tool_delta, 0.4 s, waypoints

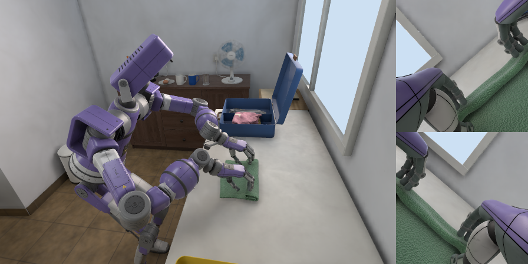R 133 656 694, 36 93 -7, 93 -37 -3, 32, tips 15 24 124, 21 70 125, 4 71 125, -13 70 121. L 168 657 852, 37 93 -8, -86 37 36, 32, tips 15 -23 124, 21 -70 125, 4 -70 125, -12 -71 121. Base. Camera 690, -4 49 87, 100 7 0

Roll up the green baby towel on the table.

R500499494503501501501t500500500i500500500r500500500 L500500493497501500501t500500500i500499500r500500500 B500500500
